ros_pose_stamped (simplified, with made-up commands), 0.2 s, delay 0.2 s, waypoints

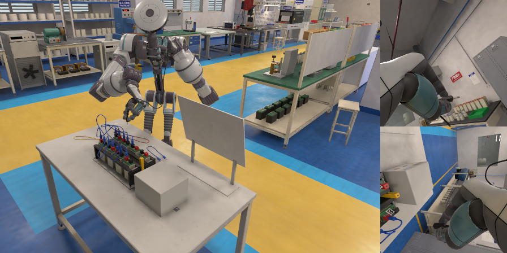R 904 93 359, 66 -35 -66, 43 90 -5, 0, tips 23 42 152, 25 69 155, 9 56 79. L 847 252 658, 85 2 -52, -52 -4 -85, 0, tips 22 -43 153, 24 -70 155, 9 -56 79. Base. Camera 2078 570 920, -89 -12 -44, -15 99 3
right_pose: {position: {x: 0.9042, y: 0.0932, z: 0.3588}, orientation: {x: 0.194, y: 0.891, z: -0.112, w: 0.395}}
right_gripper: {position: 0.0001}
right_thumb: {thumb_x: 0.0227, thumb_y: 0.0417, thumb_z: 0.1523}
right_index: {index_x: 0.0249, index_y: 0.0687, index_z: 0.1548}
right_middle: {middle_x: 0.0086, middle_y: 0.0558, middle_z: 0.0791}
left_pose: {position: {x: 0.8471, y: 0.2523, z: 0.6576}, orientation: {x: -0.633, y: 0.599, z: -0.349, w: 0.345}}
left_gripper: {position: 0.0000}
left_thumb: {thumb_x: 0.0220, thumb_y: -0.0433, thumb_z: 0.1531}
left_index: {index_x: 0.0243, index_y: -0.0703, index_z: 0.1551}
left_middle: {middle_x: 0.0086, middle_y: -0.0556, middle_z: 0.0789}
base: {forward: 0.0000, left: 0.0000, turn_left: 0.000}

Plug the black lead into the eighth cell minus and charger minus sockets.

right_pose: {position: {x: 0.9330, y: 0.1339, z: 0.2692}, orientation: {x: 0.294, y: 0.865, z: -0.111, w: 0.391}}
right_gripper: {position: 0.0002}
right_thumb: {thumb_x: 0.0258, thumb_y: 0.0537, thumb_z: 0.1486}
right_index: {index_x: 0.0266, index_y: 0.0563, index_z: 0.1505}
left_pose: {position: {x: 0.8682, y: 0.3009, z: 0.5876}, orientation: {x: -0.731, y: 0.497, z: -0.358, w: 0.301}}
left_thumb: {thumb_x: 0.0232, thumb_y: -0.0554, thumb_z: 0.1489}
left_index: {index_x: 0.0264, index_y: -0.0581, index_z: 0.1500}
left_middle: {middle_x: 0.0086, middle_y: -0.0557, middle_z: 0.0789}
base: {forward: 0.0000, left: -0.0005, turn_left: -0.001}
